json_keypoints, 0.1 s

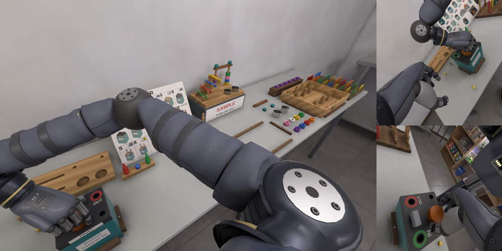R 442 -6 176, -1 0 -100, -86 -51 0, 33, tips 15 14 124, 15 80 125, 6 44 74, -10 40 66, -21 39 60. L 420 200 292, 0 0 -100, -76 65 0, 28, tips 15 -17 124, 15 -77 125, 7 -44 74, -10 -40 66, -21 -39 59. Base. Head -49 39. Camera 107 -64 629, 51 -58 -63, -75 -66 0
{"right": {"points": [442.7, -5.8, 295.9, 464.8, 7.5, 175.7, 419.3, -19.3, 176.0], "thumb": [14.7, 14.0, 124.2], "index": [15.1, 79.8, 125.3], "middle": [6.3, 43.7, 74.1], "ring": [-10.1, 39.9, 65.9], "little": [-21.2, 39.1, 59.6]}, "left": {"points": [419.9, 200.5, 412.2, 401.3, 216.0, 292.3, 438.0, 184.8, 292.2], "thumb": [15.0, -17.0, 124.2], "index": [15.3, -76.6, 125.5], "middle": [6.6, -43.7, 73.8], "ring": [-9.8, -39.9, 65.8], "little": [-21.5, -38.9, 59.2]}, "base": [0.0, 0.0, 0.000], "head": [-0.849, 0.680]}

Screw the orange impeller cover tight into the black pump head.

{"right": {"points": [442.7, -6.2, 295.6, 461.8, 5.4, 175.6, 422.5, -17.7, 175.7], "thumb": [14.7, 18.8, 124.2], "index": [15.1, 74.9, 125.3], "middle": [6.3, 43.7, 74.2], "ring": [-10.2, 39.8, 65.8], "little": [-21.2, 39.2, 59.5]}, "left": {"points": [419.8, 200.2, 412.2, 401.3, 215.9, 292.3, 438.0, 184.6, 292.2], "thumb": [14.8, -17.0, 124.2], "middle": [6.6, -44.3, 73.0], "ring": [-9.8, -39.8, 65.8], "little": [-21.3, -38.9, 59.3]}, "base": [0.1, 0.0, 0.000]}
